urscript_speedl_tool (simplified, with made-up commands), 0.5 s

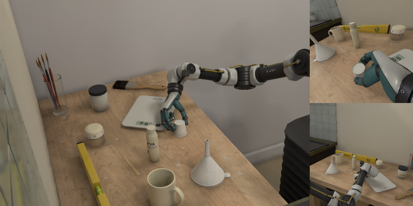R 21 882 1258, 38 71 -60, -85 0 -53, 45, tips 15 15 125, 24 74 125, 6 76 126, -10 40 66, -21 39 59. Camera 920, -4 52 85, 100 8 0

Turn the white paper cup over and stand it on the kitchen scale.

speedl(in_tool([0.004, 0.000, -0.004, 0.00, -0.02, 0.00]), a=5)
rq_move(146)
set_thumb([0.000, 0.000, 0.000])
set_index([0.000, 0.000, 0.000])
set_middle([0.000, 0.000, 0.000])
set_ring([0.000, 0.000, 0.000])
set_little([0.000, 0.000, -0.004])
